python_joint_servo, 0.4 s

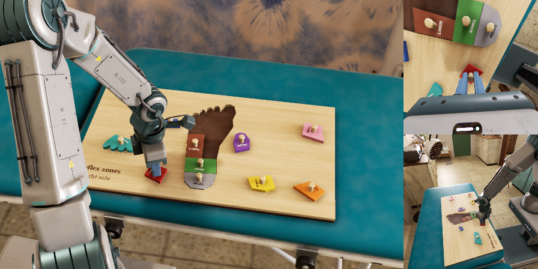R joints -30 36 -35 129 46 27 21, 442 -1 767, 0 0 -100, -89 -45 0, 14. Torso joints 448. Camera -279 -288 1733, 65 15 -74, 21 -98 -1
arm.servo_j([-0.520, 0.623, -0.609, 2.258, 0.797, 0.479, 0.374])
arm.gripper.move(0.014)
torso.move(0.448)

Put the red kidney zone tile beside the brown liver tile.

arm.servo_j([-0.554, 0.593, -0.653, 2.257, 0.751, 0.514, 0.408])
arm.gripper.move(0.000)
